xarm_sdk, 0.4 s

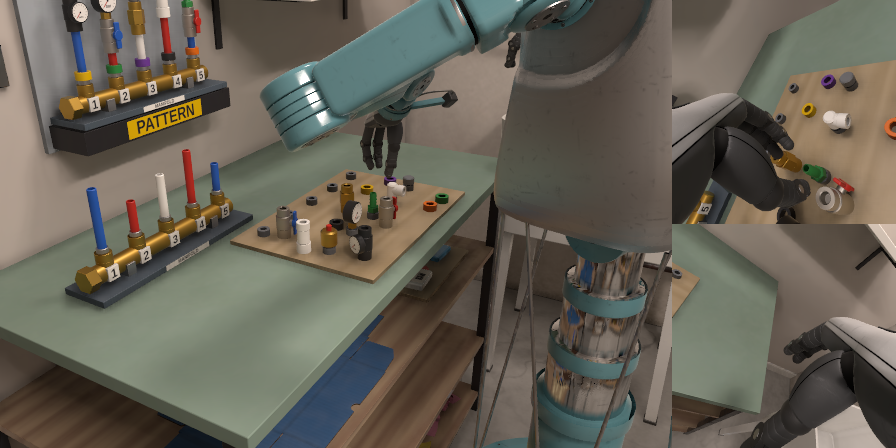R 378 -293 261, 0 0 -100, 100 0 0, 96, tips 15 -12 123, 21 106 124, 4 106 125. L 407 119 123, 0 1 -100, -96 28 0, 36, tips 15 -21 124, 21 -73 125, 4 -73 125. Base. Camera -410 901 529, 70 -57 -42, -64 -77 -1
right.set_servo_cartesian([378.1, -292.6, 261.1, 180.0, 0.1, 90.0])
right.set_gripper_position(850)
right.move_thumb(15.0, -12.0, 123.1)
right.move_index(21.2, 105.6, 124.3)
right.move_middle(4.0, 106.3, 125.3)
left.set_servo_cartesian([406.9, 118.9, 122.8, 179.8, 0.8, -106.3])
left.set_gripper_position(323)
left.move_thumb(14.7, -21.4, 124.0)
left.move_index(21.2, -72.7, 125.4)
left.move_middle(3.7, -73.0, 124.8)
base.move(0.0, 0.0, 0.0)

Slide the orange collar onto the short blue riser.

right.set_servo_cartesian([377.9, -292.6, 260.9, 180.0, 0.0, 90.0])
left.set_servo_cartesian([385.1, 18.4, 97.6, 179.7, 0.2, -114.0])
left.set_gripper_position(321)
left.move_thumb(14.8, -21.1, 124.0)
left.move_index(21.5, -72.2, 125.4)
left.move_middle(3.6, -73.0, 124.8)
base.move(-0.2, -0.1, 0.0)
